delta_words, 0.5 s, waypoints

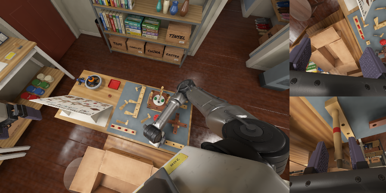R 103 697 -28, 36 91 -22, 51 0 86, 41. L -416 332 37, 0 100 0, 82 0 57, 94. Base. Head -35 68. Camera 834, 0 93 38, 100 0 0

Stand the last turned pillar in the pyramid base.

R up 1 tipaway 0 close 40 L right 0 B500500500 E504499
